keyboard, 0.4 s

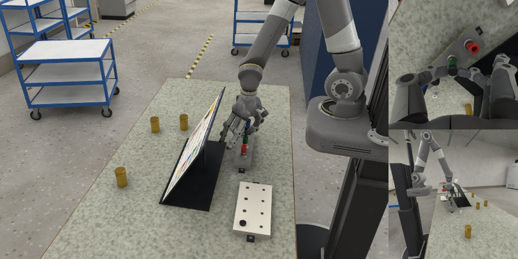R 194 751 1138, 0 100 -1, -85 -1 -52, 17, tips 0 -22 158, 30 103 174, 0 18 160, -30 95 176. Base. Camera 854, -1 54 84, 100 2 0

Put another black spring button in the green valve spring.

> f11 x15
